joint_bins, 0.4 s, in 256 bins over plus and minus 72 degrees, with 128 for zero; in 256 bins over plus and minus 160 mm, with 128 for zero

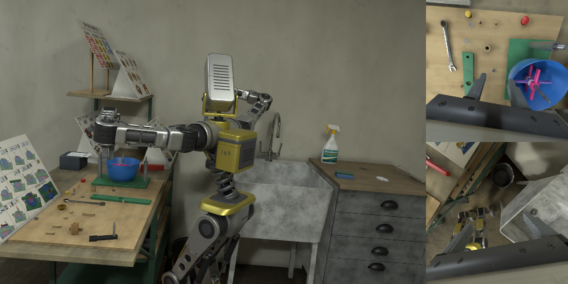R joints 3 115 22 116 -56 99 -147, 308 -349 298, 0 0 -100, 0 -100 0, 110. L joints 98 60 -90 105 -85 95 70, 434 281 159, 1 0 -100, 42 -91 1, 47. Torso joints 414. Base. Camera -757 1244 580, 54 -82 -20, -82 -56 9

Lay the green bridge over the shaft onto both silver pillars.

128 128 128 128 128 128 128 255 118 158 124 160 118 118 137 125 128 128 128 128
